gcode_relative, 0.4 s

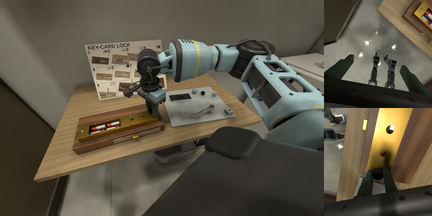R 498 -254 91, 0 0 -100, 99 11 0, 23. L 404 154 284, 0 0 -100, 0 -100 0, 110. Base. Head -40 43. Camera 199 -54 447, 55 -47 -69, -65 -76 0

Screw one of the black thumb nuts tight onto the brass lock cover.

T1 G91 G1 X0.7 Y-0.7 Z-0.1 A0.3 B0.3 C-47.7 S14.7
